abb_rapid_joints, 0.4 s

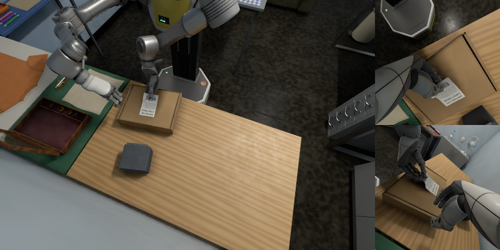R joints 76 42 -51 84 105 -77 -37, 690 -69 142, 0 0 -100, -4 100 0, 36, tips 14 25 134, 25 77 135, 6 76 135, -11 77 131. L joints 116 40 -116 130 70 -58 -54, 585 66 95, 86 14 -49, 49 8 87, 0, tips 18 -44 134, 25 -56 136, 6 -57 136, -11 -52 131. Torso joints 582. Base. Camera 996 400 812, -40 -13 -90, -34 94 1
T_ROB_R: MoveAbsJ [76.1,42.3,-51.4,84.3,105.4,-76.6,-37.2], vmax, fine, tool0;
T_ROB_R: g_MoveTo 35.6;
T_ROB_R: Set_thumb [14.4,24.8,133.8];
T_ROB_R: Set_index [24.8,76.6,135.3];
T_ROB_R: Set_middle [6.3,76.5,135.0];
T_ROB_R: Set_ring [-11.4,77.0,131.0];
T_ROB_L: MoveAbsJ [115.7,40.3,-116.1,129.8,69.7,-58.2,-53.5], vmax, fine, tool0;
T_ROB_L: g_MoveTo 0.0;
T_ROB_L: Set_thumb [17.5,-44.1,133.8];
T_ROB_L: Set_index [25.0,-55.8,135.8];
T_ROB_L: Set_middle [6.0,-57.3,135.8];
T_ROB_L: Set_ring [-11.2,-51.7,131.4];
Set_torso [581.6];
Set_base [0.0,0.0,0.0];

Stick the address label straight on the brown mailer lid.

T_ROB_R: MoveAbsJ [76.2,41.6,-51.7,84.4,105.0,-76.3,-36.6], vmax, fine, tool0;
T_ROB_R: g_MoveTo 35.8;
T_ROB_R: Set_thumb [14.5,24.4,133.9];
T_ROB_R: Set_index [24.8,76.7,135.8];
T_ROB_R: Set_middle [6.4,76.3,135.0];
T_ROB_R: Set_ring [-11.4,77.3,131.1];
T_ROB_L: Set_thumb [13.5,-55.1,128.9];
T_ROB_L: Set_index [23.7,-49.8,133.6];
T_ROB_L: Set_middle [6.3,-54.1,134.4];
T_ROB_L: Set_ring [-11.3,-52.3,131.4];
Set_base [0.1,0.2,0.0];
